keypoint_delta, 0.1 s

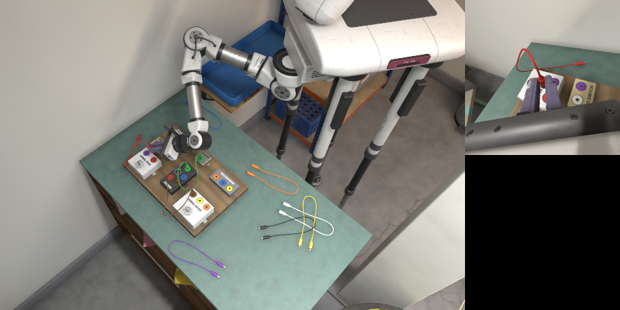R -278 1240 823, -84 51 19, 23 1 97, 11. Base. Camera 1385, 2 84 54, 100 -2 0

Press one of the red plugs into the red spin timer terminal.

R502536497502498512498498491 B500500500
